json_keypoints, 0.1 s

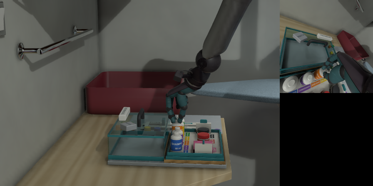R 461 197 111, 2 0 -100, 93 -37 1, 5, tips 11 37 123, 24 53 125, 6 61 127, -10 43 56, -22 42 51. Base. Camera -87 1557 541, 44 -87 -23, -90 -44 -2
{"arm": {"points": [459.7, 197.6, 230.9, 449.7, 202.1, 110.7, 473.3, 192.7, 111.1], "thumb": [10.9, 36.8, 122.8], "index": [23.9, 53.4, 124.8], "middle": [6.1, 61.2, 127.1], "ring": [-9.8, 43.0, 56.0], "little": [-21.8, 41.9, 50.6]}, "base": [0.0, 0.0, 0.000]}

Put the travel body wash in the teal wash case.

{"arm": {"points": [455.3, 203.1, 228.6, 445.7, 206.4, 108.6, 464.4, 199.1, 108.5], "thumb": [16.7, 50.0, 118.9], "index": [21.7, 45.7, 122.4], "middle": [6.0, 49.2, 122.1], "ring": [-10.0, 42.4, 55.8], "little": [-21.3, 41.6, 50.9]}, "base": [0.0, 0.1, 0.000]}
